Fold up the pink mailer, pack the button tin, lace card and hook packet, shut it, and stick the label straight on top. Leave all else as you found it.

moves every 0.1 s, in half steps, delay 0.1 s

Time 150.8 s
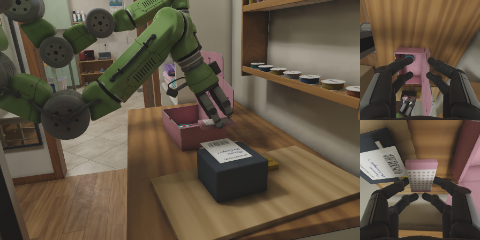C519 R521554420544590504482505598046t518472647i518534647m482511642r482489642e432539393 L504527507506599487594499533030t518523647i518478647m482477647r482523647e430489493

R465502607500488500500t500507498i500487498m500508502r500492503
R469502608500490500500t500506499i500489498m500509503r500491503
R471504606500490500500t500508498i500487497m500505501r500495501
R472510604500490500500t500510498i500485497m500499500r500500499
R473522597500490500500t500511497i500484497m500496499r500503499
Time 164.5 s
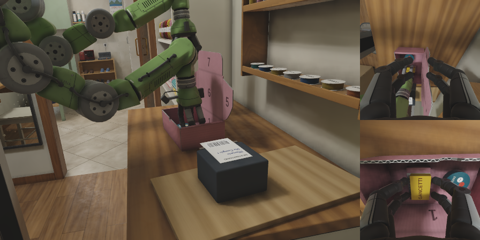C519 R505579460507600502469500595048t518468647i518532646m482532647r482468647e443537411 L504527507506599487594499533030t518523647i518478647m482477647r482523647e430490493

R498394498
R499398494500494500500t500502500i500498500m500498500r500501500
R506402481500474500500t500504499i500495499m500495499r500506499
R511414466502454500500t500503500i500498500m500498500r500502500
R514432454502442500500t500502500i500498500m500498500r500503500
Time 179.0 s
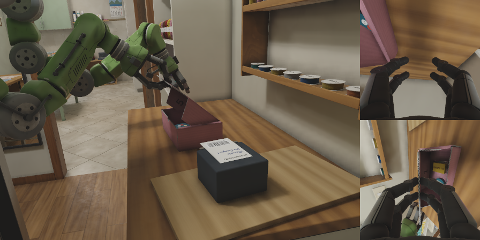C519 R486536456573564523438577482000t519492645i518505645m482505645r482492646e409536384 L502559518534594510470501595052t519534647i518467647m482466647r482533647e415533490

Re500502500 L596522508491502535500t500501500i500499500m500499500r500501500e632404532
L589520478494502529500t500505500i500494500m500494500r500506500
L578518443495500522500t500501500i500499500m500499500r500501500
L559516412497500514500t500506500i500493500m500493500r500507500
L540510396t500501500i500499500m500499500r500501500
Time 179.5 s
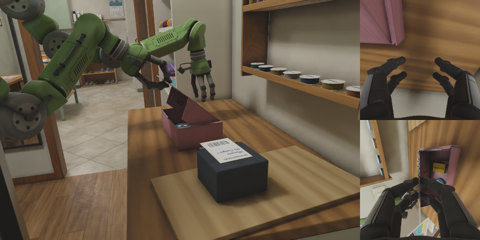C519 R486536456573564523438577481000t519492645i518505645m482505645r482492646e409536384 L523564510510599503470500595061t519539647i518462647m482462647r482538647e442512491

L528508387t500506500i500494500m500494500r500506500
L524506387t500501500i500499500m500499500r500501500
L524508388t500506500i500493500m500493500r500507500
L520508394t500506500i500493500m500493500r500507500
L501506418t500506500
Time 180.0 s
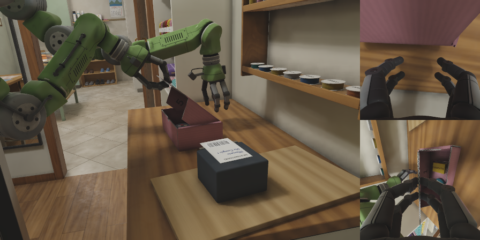C519 R486536456573564523438577481000t519492645i518505645m482505645r482492646e409536384 L530566485510599504470499596072t519544647i518456647m482456647r482544647e446511481

L479506455
R496506499503500484500 L475504482
R492514498509500465500 L484502497498500500500
R490524498514500454500
R492532498514500452500
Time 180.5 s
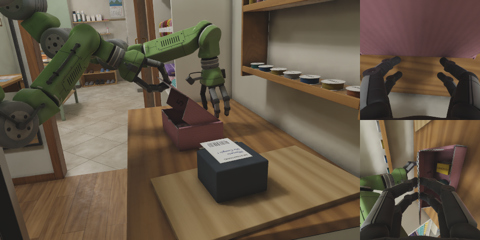C519 R485538456584548525454588486000t519492645i518505645m482504645r482492646e405540375 L527567476510599503470500596081t519549647i518452647m482452647r482548647e444514475

R496536499515500450500t500518491i500474484m500474484
R498540502515500450500
R502546502515498450500t500519490m500475486r500532480
R507550506515498450500
R517554508514500452500t500520489i500475484m500475484r500531482 Li500499499
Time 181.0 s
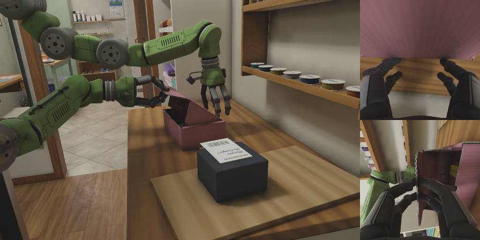C519 R484546455596503529497600499000t519491646i518504644m482504644r482491646e403546363 L528566476511599504470500595081t518549647i518452647m482452647r482548647e444514475

R524554511514500454500
R530548514513500460500
R532540515509498469500i500472482m500472482r500530483
R526528512504500482500 Li500498500
Rt500517491i500470479m500469479
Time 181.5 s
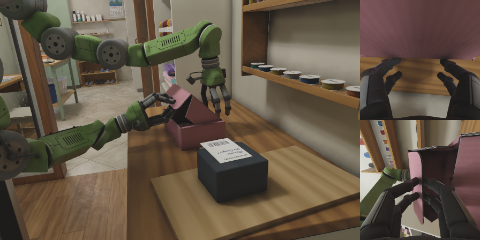C519 R490554458591471529528596509000t519493645i518506646m482507646r482491645e404551371 L528567476511599504470500596081t518549647i518452646m482452647r482548647e444514475

hold
Lt502499500i500497500
Rt500515492i500471481m500471481r500528485
R504508501496500511500t500507497i500486493m500486493r500513495 Lt502499499
R500510500493500521500t500499500i500501500m500501500r500500501
R498508498488502536500r500499500
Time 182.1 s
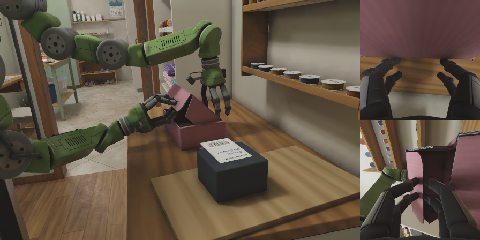C519 R491555458591472529527596509000t519492645i518507647m482508647r482490645e404552372 L528567476511599503471500596082t518549646i518451647m482452647r482548647e444514475

R498506498483502550500t500499500i500501499m500501499r500499500
R498504500482502557500t500499500i500500499m500500499r500499500
R496504499481502561500t500498499i500500498m500501498r500499500
R496506501480500563500t500491500i500508498m500509498r500493501 L495494497
R497504503480500563500t500487501i500513498m500512498r500492500 L493486496t500500501
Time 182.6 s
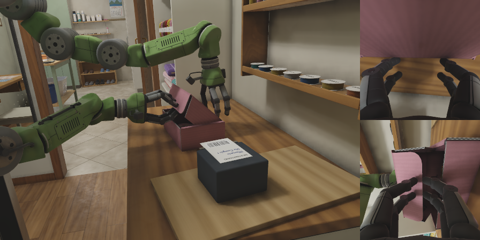C519 R490558457593523528478597494011t519486645i518513647m482514647r482481646e403547368 L527567476510599503471500596082t519549646i518451647m482452647r482548647e444514475

R495504503480500563500t500491502i500511500m500510500r500491500 L485480495
R491502502481498561500i500505500m500504500 L475480493
R491502502483498552500r500496500 L469482491
R492500500487498542500 L467482491
R492504500492500527500 L467486491i500501500
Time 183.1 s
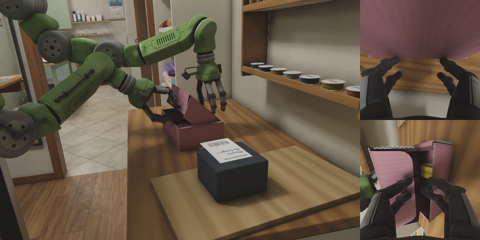C519 R488560457572566522437575480030t519478647i518523646m482523646r482474646e407542379 L522561474511599503470500595084t519549647i518449647m482452647r482548647e440516475

R494510501r500499501 L471490492
R494516499499500504500 L473494490i500502500
R492516498 L473494490
R492514498r500499502 L473498490i500502500
R492514498 L471502492i500502500
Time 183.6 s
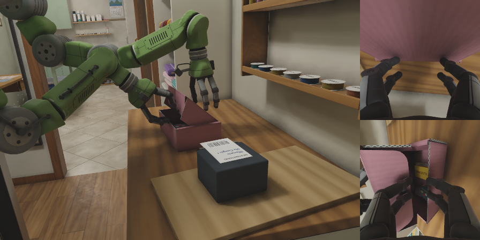C519 R487563457568570521433571479026t519477647i518519645m482523646r482475646e407542380 L517558473511599503470500595083t519549647i518450646m482452647r482548647e437517474

R494514499i500506503 L473506492t500500499
R494512499i500510504 L475510493
R494512499i500513505 L479516493
R492510498i500517506r500495501 L481520494t500501500
R490508498i500520506r500493501 L483524494
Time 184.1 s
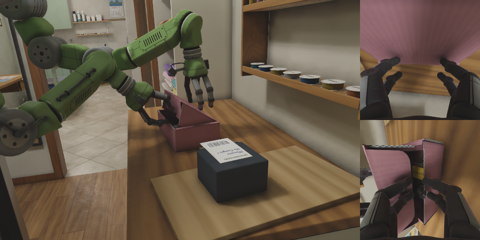C519 R484565456568570521433571479019t519477647i518513643m482523646r482480647e406542378 L513558471512599503469501595082t518549646i518451646m482452647r482548647e433520474

R488504498t500502500i500516506r500497501 L485528495i500501502
R480484496i500496499m500498500r500501500 L486532497t501500501
R467470491t500506498i500484496m500493498r500507498 L486540497i500501502
R471458482500508500500t500501500i500492498m500497500r500497500 L488542498
R486458470500518500500 L492534498
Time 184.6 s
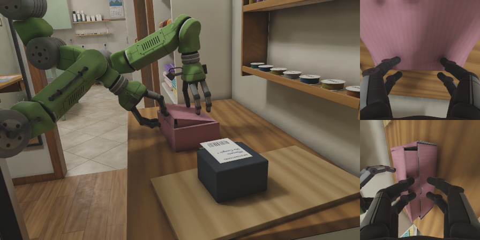C519 R478562453568570520432571480020t519482646i518518646m482519645r482484646e405541374 L511563471510599502470501595082t519549647i518452647m482452647r482548647e431523473

R520462455500534500500 L496520501
R555472444500550498500 Lt500499500i500501501m500501500r500499500
R577482437501560496500 L496494501t500493500i500506500m500506500r500494500
R582488432504564493500 L495468503t500488500i500511500m500511500r500488500
R579494427504566489500 L495448523i500511500m500512500r500488500
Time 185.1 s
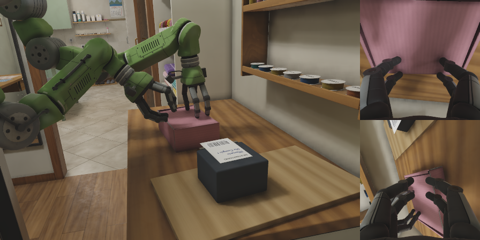C519 R490556440572570495431572506023t519480647i518520647m482520646r482480646e407540380 L510564471510600502470501595075t519545647i518455647m482455647r482545647e430523474

R574502422505568487500 L492448549502500500500t500491500i500512500m500512500r500488500
R568514420504570482500 L488466577499500504500t500489500i500512500m500512500r500488500
R564524420504570480500 L486480593499500504500t500489500i500511500m500510500r500494500
R562534419505570477500 L487488601499500504500t500492499i500511498m500511498r500489498
R558542418503568474500 L487488601499500504500t500499500i500502500m500501500r500499500
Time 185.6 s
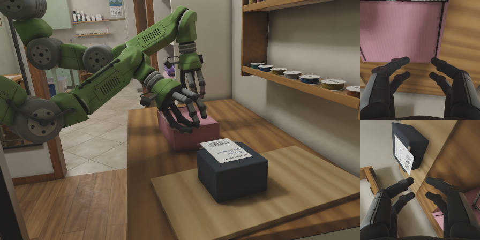C519 R508559418565561455458578546023t519480647i518520647m482520646r482480646e416540391 L508554487508600502470500596041t519528647i518472647m482472647r482530647e431518480

R539532441502550480500 L491490574t500496499i500505499m500505499r500495499
R516514473 Lt500489497i500514496m500514496r500487496
R502500492501506496500 L495498503t500499500i500501500m500501500r500499500
Li500496501m500496501
hold
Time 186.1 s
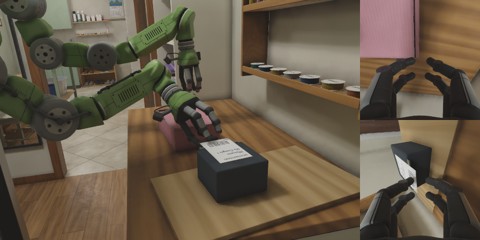C519 R515564408556555438481581556023t519480647i518520647m482520646r482480646e423542396 L507553500507600502470501596025t519522645i518481645m482481645r482521645e431516486

hold
R500500502
R502500502 Li500499500
hold
R498500500
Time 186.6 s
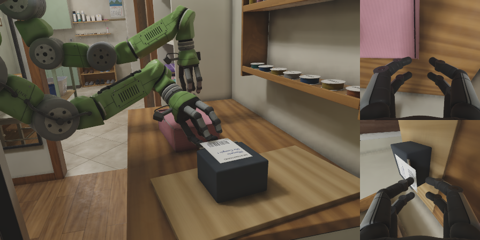C519 R516564408556555439481581556023t519480647i518520647m482520646r482480646e423542396 L507553500507600502470500596035t519526646i518475646m482475646r482525646e431516486

hold
hold
R502498482
R506498464
R507500465
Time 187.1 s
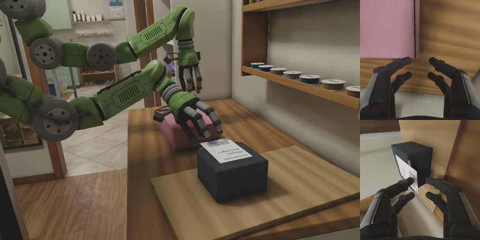C519 R516564406556555439481581556023t519480647i518520647m482520646r482480646e423542395 L507553500507600502470500596035t519526646i518474646m482475646r482525646e431516486

R505498477t500503500i500497500m500498500r500502500
R500494490t500505500i500495500m500496500r500504500
R498490498t500505500i500495500m500496500
R498488502t500505500i500495500m500496500r500504500
R498488502t500505500i500495500m500496500r500504500
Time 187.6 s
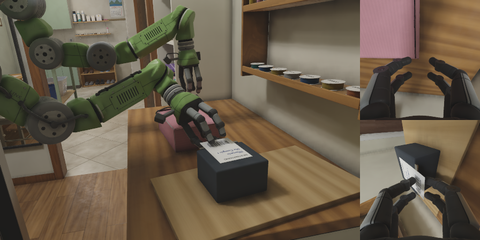C519 R517563402556555439481581556013t519486647i518515647m482516646r482484646e422542393 L507553500507600502470500596035t519526646i518474646m482475646r482525646e431516486

R498490498t500505500i500495500m500496500r500504500
R499490496t500505500i500495500m500496500r500504500
R499492496t500505500i500494500m500496500r500504500
R499494496t500505500i500494500m500496500r500504500
Rm500495500r500504500
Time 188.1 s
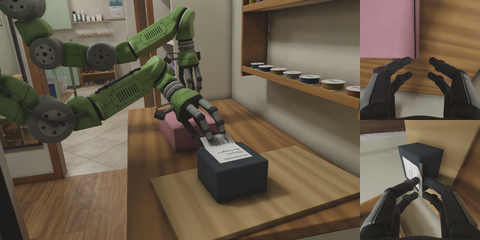C519 R517561402556555439481581556000t519493647i518508647m482511646r482489646e422542393 L507553500507600502470500596035t519526646i518474646m482475646r482525646e431516486

Rt500501499m500495500r500504500
Ri500498499m500495500r500504500
R500498498t500502499i500497499m500498500r500502500
R500486498t500508497i500492496m500495497r500505497e503502503 Le500492500
R499474496t500512495i500486493m500489494r500511494
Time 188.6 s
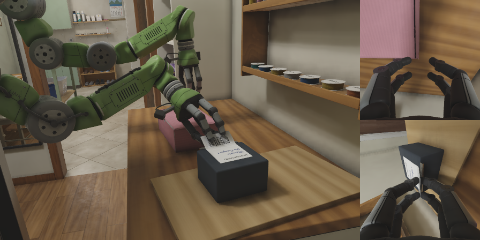C519 R517560401556555439481581556000t519493647i518507647m482507647r482493646e422542394 L507553500507600502470500595035t519526646i518474646m482475646r482525646e431515486

R499466496t500514494i500481491m500485492r500515492
R499464496
R499458496t500512494i500482491
R499454494r500513494
R500450492
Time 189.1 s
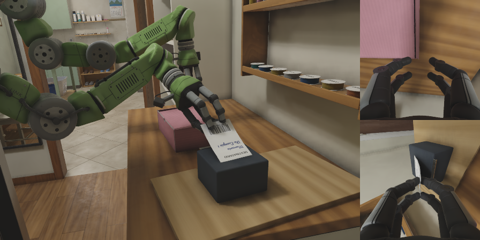C519 R517550400556555439481581556000t519495647i518506647m482506646r482494645e423540394 L507553500507600502470500596035t519526646i518474646m482475646r482525646e430515486

R500450498500496500500
R502454527494470507500
R504464560489442514500
R499470582486426516500
R493476591487424512500
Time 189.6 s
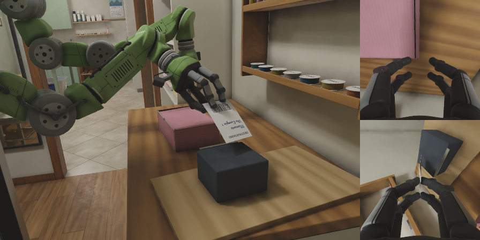C519 R519540411570557457458581540000t519495647i518506647m482506646r482494645e421538394 L507553500507600502470500596035t519526646i518474646m482475646r482525646e430515486

R486486597492424507500
R476496601496424501500 L500498492
R466508601499426496500 L501490455499500504500
R456518599504430493500 L502482415499500506500
R449524596508434491500 L502476392498498508500
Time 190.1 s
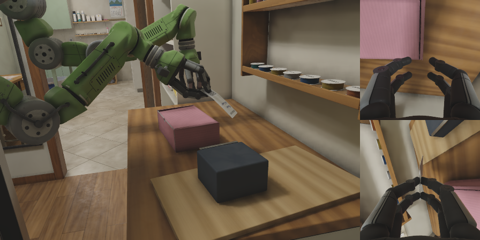C519 R513540438582556505444582503000t519495647i518506647m482506646r482494645e412541387 L507551491504600501470500595035t519526646i518474646m482475646r482525646e432513482

R442528590511438488500e475514474 L505478391498498508500e517466457
R433532584514442484500e476514477 L508494406e516474463
R428534579518446483500 L509510426497500503500
R431538567520452484500 L505510458
R441536555517462487500 L501502484i500493502
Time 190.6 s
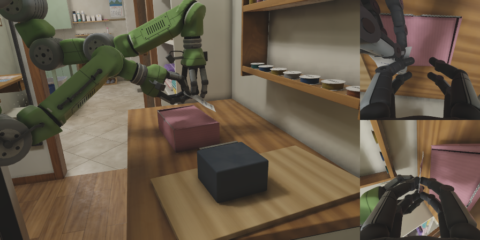C519 R498546458576545546455589488000t520494647i518506647m482504645r482495645e404546377 L509551471500600501469499595029t519526646i518481645m482475646r482525646e435509474

R465526531510478492500i500481490r500513493 Li500494501
Li500496501
Li500499500
Re495474497 L498500502e504500501
hold
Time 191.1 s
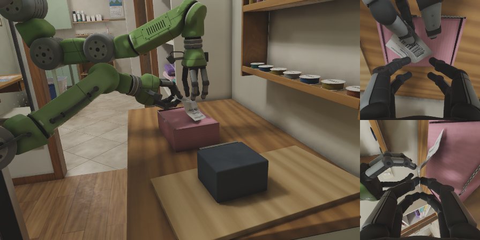C519 R493550464572538558462591487000t519495646i518506647m482505645r482494645e399547371 L509551470500600500469500595037t519526646i518473647m482475646r482525646e435509474

hold
hold
hold
hold
hold
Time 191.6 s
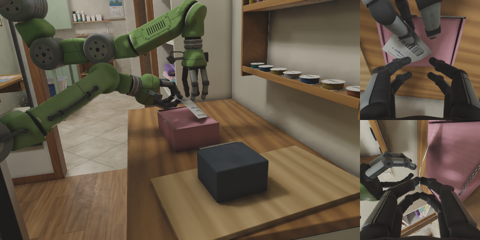C519 R492550464571538559461591487000t519495646i518506647m482505645r482494645e398544371 L509551470500600500469500595036t519526646i518474647m482475646r482525646e435509474

R496498501 L496498501
hold
hold
R498500500 L498500502
R498500500
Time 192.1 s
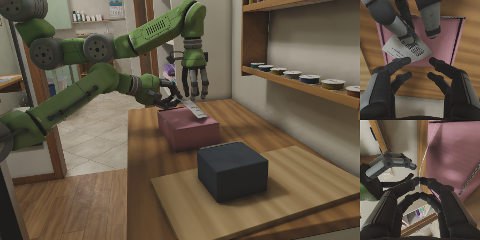C519 R492550464571538559461591487000t519495646i518506647m482505645r482494645e398544371 L509551470500600500469500595036t519526646i518474647m482475646r482525646e435509474

R498496500e500496500 L498494502e502496500
R498482500e500484500 L498482500e502484500
R498466502e502470502 L498464500e502468498
R496452501e502462502 L498452500e502456498
R496450501e502460502 L496450499e502454500
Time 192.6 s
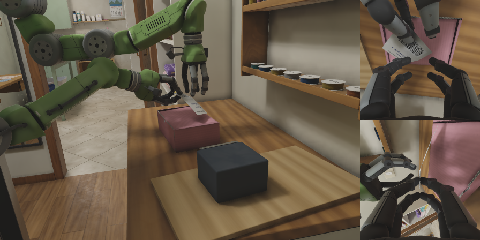C519 R492544464571538559461591487000t519495646i518506647m482505645r482494645e398538371 L509544470500600500469500595036t519526646i518474647m482475646r482525646e435504474

R498454500e502460502 L496454501e502458500
R498458500e500460502 L498458502e502460500
R498460500e500460502 L500460502e502460500
R498460502t499511495i501481490e500462502 L498462500e502460500
R498466502i501481490e500462500 L496464499e500464500
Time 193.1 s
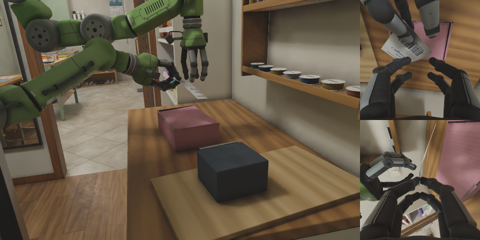C519 R492533464571538559461591487000t519495646i518506647m482505645r482494645e398528371 L509534470500600500469500595036t519526646i518474647m482475646r482525646e435493474

R498476500i501481490e498466500 L496476499e500474500
Ri501481490
Ri501481490
Ri501481490
R498498502i501481490
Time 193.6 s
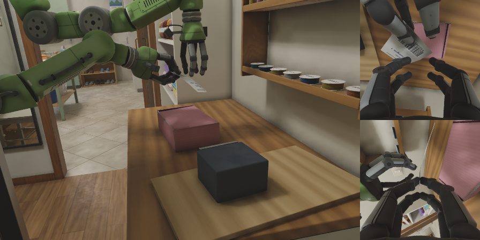C519 R492530464571538559461591487000t519495647i518506647m482505645r482494645e398524371 L509531470500600500469500595036t519526646i518474647m482475646r482525646e435490474

Ri501481490
R497508505502508498500i502481490
R497526514507522495500i502481490
R497538522512532492500i502481490 L495500495500516498500
R499536526514536491500i502481490 L494504482499542496500
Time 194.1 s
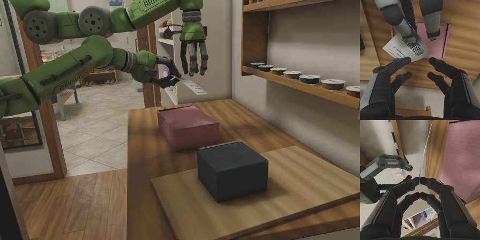C519 R492535466580534550463593496000t519495647i518506647m482505645r482494645e401526371 L509531469500600500473500596036t519526646i518474647m482475646r482525646e435490474

R499532524514536493500i502481490 L491506474497562493500
R497524522512536492500i502481490 L490504471495570493500
R498520520512538490500i502481490 L490504469495572493500
R498516520512538490500i502481490 L490506469497572493500
R498516518514536493500i502481490 L490506471497570493500
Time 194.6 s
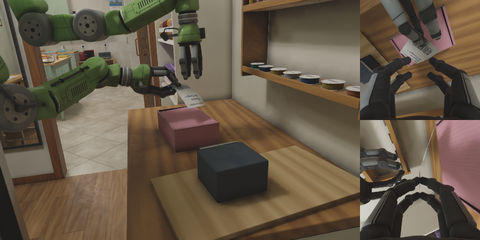C519 R493542471594523525472594518000t519495647i518506647m482505645r482494645e409531383 L507533462505600495533503594036t519526646i518474647m482475646r482525646e431492472

R500514518514536493500i502481490 L490504471495570493500
R500514518512538492500i502481490 L490506469495570493500
R500514518512538492500i502481490 L492506470495570493500
R499512514509528494500i502481490 L492510470497570493500
R499506506505514497500i502481490 L490516471497570493500
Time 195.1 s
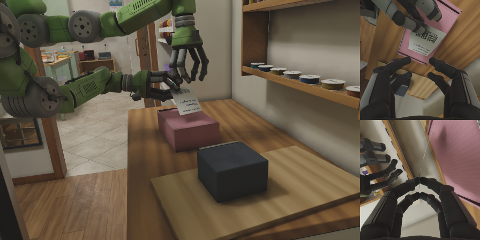C519 R493545475599515498486593535000t519495647i518506647m482505645r482494645e413530399 L506534455506599489579502561036t519526646i518474647m482475646r482525646e428492471

R498500500i502481490 L490530478497558493500
Ri502481490 L492550488497534495500e489518502
Ri502481490 L495548497498512498500
Ri502481490 L498526502
Ri502481490 L498506502500500500500
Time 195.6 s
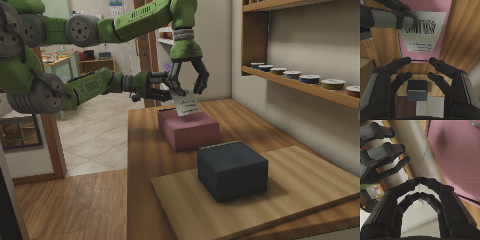C519 R493546475599515495488593536000t519495647i518506647m482505645r482494645e413529404 L504544451505599485595500531036t519526646i518474647m482475646r482525646e426496470

Ri502481490
Ri502481490
Ri502481490
R497498497i502481490
R497498495i502481490 L498498498
Ri502481490 L498498498
